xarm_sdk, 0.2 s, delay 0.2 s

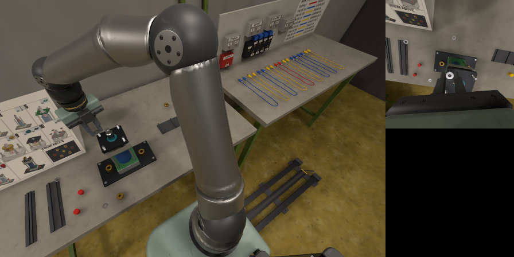R 482 207 220, 0 0 -100, 27 -96 0, 19. Base. Camera -3 110 678, 53 -33 -78, -53 -85 0
arm.set_servo_cartesian([481.5, 206.9, 219.7, 180.0, -0.2, 15.9])
arm.set_gripper_position(147)
base.move(0.0, 0.0, 0.0)

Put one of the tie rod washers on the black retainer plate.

arm.set_servo_cartesian([481.3, 207.2, 205.2, 180.1, -0.1, 15.8])
arm.set_gripper_position(121)
base.move(0.0, -0.1, 0.0)
